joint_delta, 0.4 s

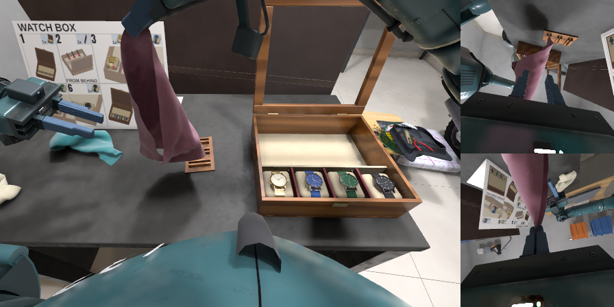R joints 97 13 -62 105 -96 62 -155, 382 155 351, 22 82 -53, -96 28 3, 2. L joints 112 93 -112 105 -28 73 98, 373 308 178, 10 -89 -44, 99 12 0, 34. Torso joints 253. Base. Head 6 49. Camera 107 8 429, 66 7 -75, 10 -100 0

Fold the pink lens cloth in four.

R500495499490500498493498 L498520510550474463538498 B500500500 E500500
